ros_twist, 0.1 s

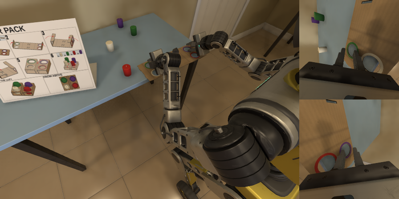R 541 -219 825, 77 -7 -63, 63 -5 78, 24. L 563 48 826, 77 -6 -64, -63 5 -77, 25. Base. Camera 87 394 1336, 47 -32 -82, -59 -81 -2

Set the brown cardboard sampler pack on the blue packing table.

right_twist: {linear: {x: 0.006, y: -0.005, z: 0.060}, angular: {x: 0.00, y: 0.00, z: 0.00}}
right_gripper: {position: 0.025}
left_twist: {linear: {x: 0.007, y: 0.006, z: 0.059}, angular: {x: -0.02, y: -0.06, z: 0.00}}
left_gripper: {position: 0.026}
cmd_vel: {linear: {x: 0.000, y: 0.000}, angular: {z: 0.00}}
